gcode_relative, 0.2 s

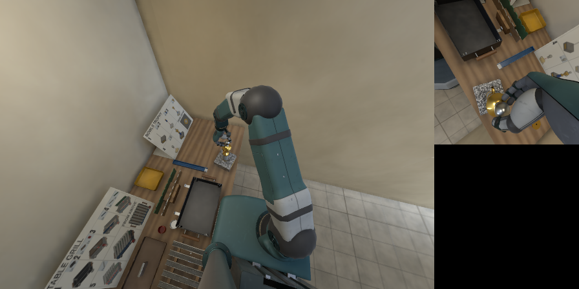R 476 257 280, 18 -58 -80, -25 76 -60, 38, tips 15 20 125, 21 73 125, 4 73 125. Camera 6 191 1026, 51 13 -85, 26 -97 0

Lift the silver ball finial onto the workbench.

G91 G1 X1.5 Y0.7 Z0.2 A0.0 B-0.4 C-24.0 S37.6
